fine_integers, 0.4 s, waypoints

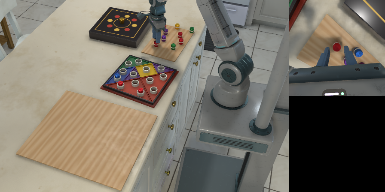R 460 -298 56, 1 0 -100, 57 -82 0, 37. Base. Camera 142 1175 1096, 18 -70 -69, -97 -25 0
46019,-29763,5552,-29974,-9362,-126,3693,0,0,0

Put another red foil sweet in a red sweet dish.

46059,-29771,3610,-29990,-9358,-119,3693,1,0,-1
